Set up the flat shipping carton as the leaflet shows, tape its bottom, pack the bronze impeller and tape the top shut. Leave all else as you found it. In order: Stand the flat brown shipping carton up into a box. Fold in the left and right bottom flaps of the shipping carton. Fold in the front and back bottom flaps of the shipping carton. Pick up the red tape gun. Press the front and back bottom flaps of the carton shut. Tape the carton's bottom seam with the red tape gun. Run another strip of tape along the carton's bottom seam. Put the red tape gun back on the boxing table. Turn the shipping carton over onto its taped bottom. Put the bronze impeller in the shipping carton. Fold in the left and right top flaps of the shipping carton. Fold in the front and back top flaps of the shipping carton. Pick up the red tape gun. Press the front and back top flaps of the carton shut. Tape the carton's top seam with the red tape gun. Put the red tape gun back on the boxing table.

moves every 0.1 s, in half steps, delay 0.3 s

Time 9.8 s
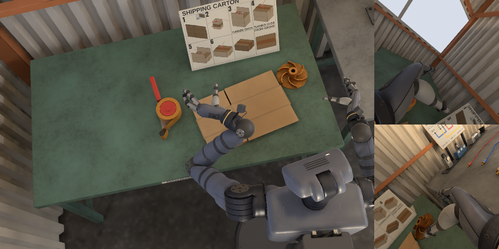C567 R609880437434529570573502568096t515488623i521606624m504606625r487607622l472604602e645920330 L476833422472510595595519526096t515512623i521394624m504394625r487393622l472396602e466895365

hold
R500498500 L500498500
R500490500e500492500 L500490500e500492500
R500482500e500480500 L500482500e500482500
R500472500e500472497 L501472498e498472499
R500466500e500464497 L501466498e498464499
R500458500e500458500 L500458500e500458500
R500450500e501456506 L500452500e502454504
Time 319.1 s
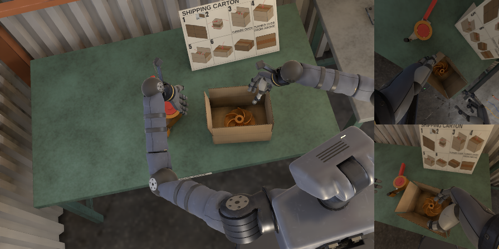C567 R526844418449575458495546589057t515511625i524583626m506583625r490541566l478539559e628811394 L475832416592538510539409486030t555396574i527356597m504347602r482356597l460377585e446816331

R517486498479530506500e518502494
R518488497479530506500e518502494
R517488498478530508500e519506492
R517488496478530508500
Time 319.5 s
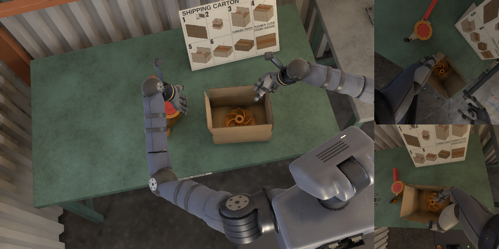C567 R529841418435565461512560579057t515511625i524583626m506583625r490541566l478539559e632813392 L475832416592538510539409486030t555396574i527356597m504347602r482356597l460377585e446816331

R515488497478530508500
R515488497479530506500
R517488498479532506500
R517488496478532508500
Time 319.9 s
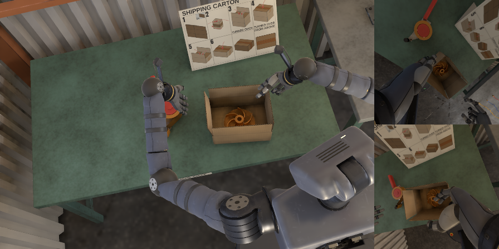C567 R532838418424556467525572565057t515511625i524583626m506583625r490540566l478539559e636815391 L475832416592538510539409486030t555396574i527356597m504347602r482356597l460377585e446816331

R517488496478530508500
R515488497479530506500
R515490497482526506500
R511490496485522506500
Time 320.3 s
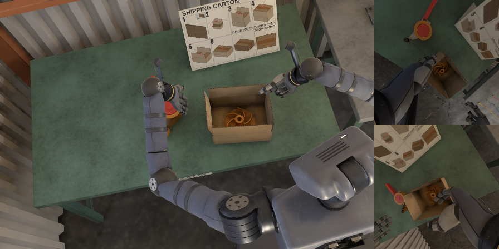C567 R535835418414547478534583545057t515511625i524583626m506583625r490540566l478539559e639817388 L475832416592538510539409486030t555396574i527356597m504347602r482356597l460377585e446816331

R508492496488516505500
R504494498492510504500
hold
R500500500
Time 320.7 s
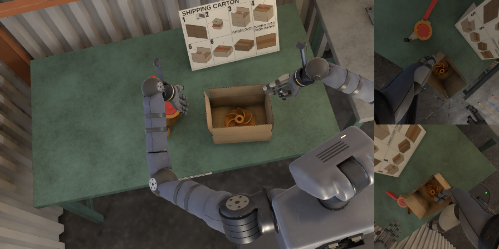C567 R538833417409540490537589527057t515511625i524583626m506583625r490540566l478539559e641818386 L475832416592538510539409486030t555396574i527356597m504347602r482356597l460377585e446816331

hold
hold
hold
Rt516507501i501510499m500504501r500500501
Rt543530493i502529494m500518502r500498515l500499506
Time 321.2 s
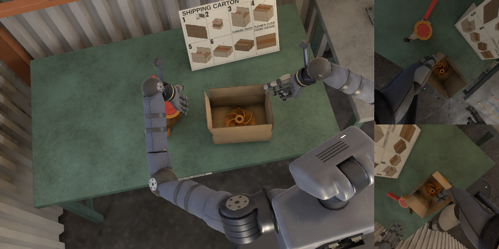C567 R538832417408538492536591522057t515511625i524583626m506583625r490541566l478539559e642819386 L475832416592538510539409486030t555396574i527356597m504347602r482356597l460377585e446816331

Rt554553477i502548482m500544496r497523547l497508530
Rt537569460i502547474m499558482r493574548l487542544
Rt501567454m498544480r493604513l481574526
Rt484545468i501513488m498522486l483573497
Rt484522485i500505495m499510491l493541485
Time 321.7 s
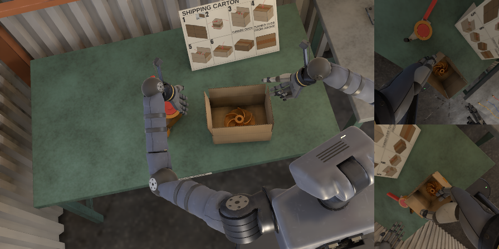C567 R538832417408538492536591522056t556536619i526612620m506603627r490539586l480538569e642819386 L475832416592538510539409486030t555396574i527356597m504347602r482356597l460377585e446816331

Rt493506497m500506494r500509492l500516487
R500502500t497502500m500505495r500503497l501506494 L500502500
R498510499t498500501m500503497 L506510499
R498522499l500502498 L513522500
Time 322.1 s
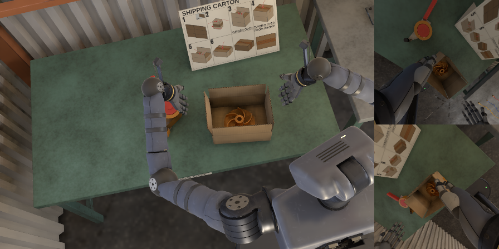C567 R538832417408538492536591522028t559602574i527642598m504648607r483642600l459616592e642819386 L475832416592538510539409486030t555396574i527356597m504347602r482356597l460377585e446816331

R495544496500502500500t499500500 L524544502500502500500
R493564496t498501500e503520484 L534564502
R493574496t500501499 L538572501500502500500
R494570498 L536570501
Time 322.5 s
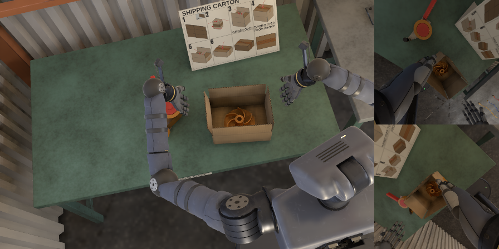C567 R538834417408539492536591522030t556603575i527643597m504653602r483645597l460622586e642820385 L476834416592538510539409486030t555396574i527356597m504347602r482356597l460377585e447817330

R494552495 L527552502
R495532496t501499500 L517532501
R498514499 L508514499
R500504500t500500501
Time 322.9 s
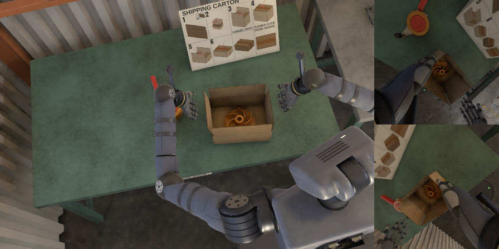C567 R537849417408538493536591522029t556604574i527643597m504653602r483645597l460623585e642825381 L483849417592538509539409485030t555396574i527356597m504347602r482356597l460377585e451823329

L498500499
hold
hold
hold
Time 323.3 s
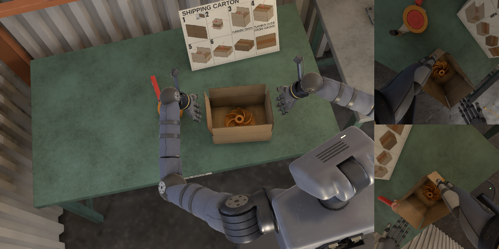C567 R536853416408538493536591522030t556603574i527643597m504653602r483645597l460623585e642826380 L486853417592538509539409485030t555396574i527356597m504347602r482356597l460377585e452825328

R490500500 L517500501
R478500498 L533500501
R466500498 L546502501
R460502498 L547502503
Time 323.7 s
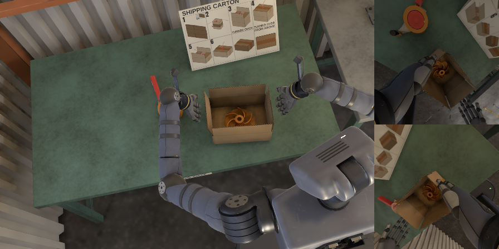C567 R536853416408539493536591522029t556604575i527643597m504653602r483645597l460623585e642826380 L486853417592538509539409485030t555396574i527356597m504347602r482356597l460377585e452825328

R467504499 L538502501500502500500
R478502498 L526502500
hold
R496500499m500498502
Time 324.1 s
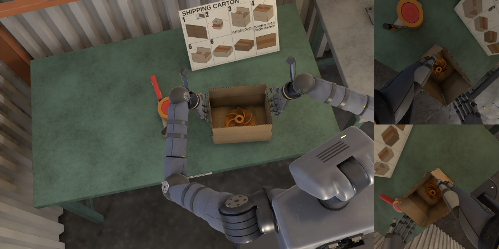C567 R529854416408539493536591522030t556604575i526644597m504654601r483645597l460623585e636828381 L495853417592538509539409485030t555396574i527356596m504346601r482356597l460377585e455827329

Li500501501
Lm500502503
R496500499499500502500m500497503 L504502501m500503503
R487504500i501499501 L513504500
R474508500m500497504 L526508500m500503503
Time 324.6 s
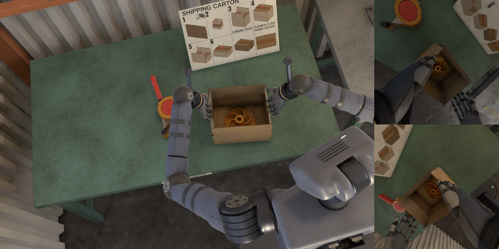C567 R527854416408539493537590522030t556604575i526644596m504655600r483645597l460623585e633828382 L497853417592539508540410485030t555396574i527356597m504345600r482355597l460377585e456828329

R457518498 L543518502
R446532497 L554532503r500499500
R446546497m501495506e457512493 L554548503m499504505r500500501
R453558497i499500500e464514491 L547560503m499505506
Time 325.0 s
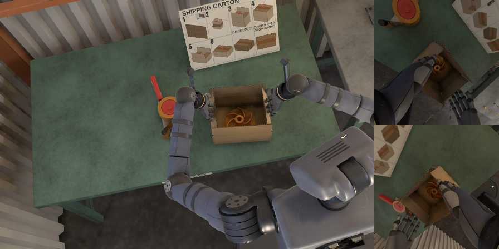C567 R524855416409540494538590521030t556604575i527643597m504655599r483645597l460623585e631828382 L500854417592539509540410484031t555396574i527357597m505345599r482355597l460377585e456828329

R467566499502500501500 L533566501498498499500
R480570499501502498500m501495506 L520570501499498502500m499506507
R494568501501502493500m500496504 L508570499499498507500m498504505
R503566500502502488500m500498502 L497566500498498512500m498502502
